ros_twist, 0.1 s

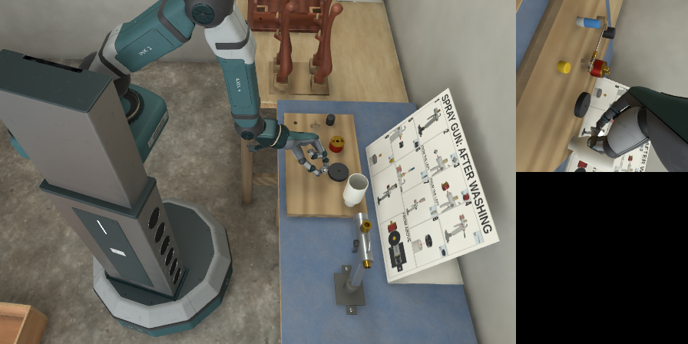R 143 -529 885, -42 -72 -55, 86 -51 2, 7, tips 15 33 124, 16 65 125, 6 45 63. Base. Camera -525 -538 1831, 53 15 -83, 30 -95 2

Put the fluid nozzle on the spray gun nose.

twist: {linear: {x: -0.168, y: -0.092, z: 0.161}, angular: {x: 0.89, y: -0.67, z: -0.94}}
gripper: {position: 0.000}
thumb: {thumb_x: 0.000, thumb_y: 0.000, thumb_z: 0.000}
index: {index_x: 0.000, index_y: 0.000, index_z: 0.000}
middle: {middle_x: 0.000, middle_y: 0.000, middle_z: 0.000}
cmd_vel: {linear: {x: 0.000, y: 0.000}, angular: {z: 0.00}}
